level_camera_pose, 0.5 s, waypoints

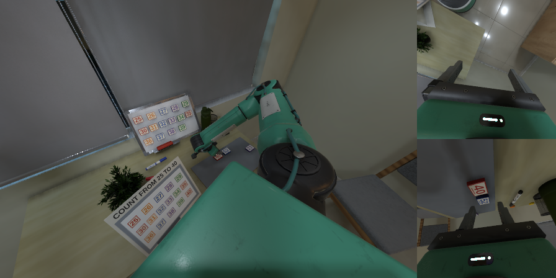R 55 657 557, 49 75 44, -62 -5 78, 52. L -664 184 -175, 0 100 0, -64 0 -77, 110. Base. Head -50 45. Camera 1488, 0 71 70, 100 0 0
R514664389549575544438495578052 L334546206500600500436500423110 B500500500 E500500

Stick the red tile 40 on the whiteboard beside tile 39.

R516668388551574543436500576052
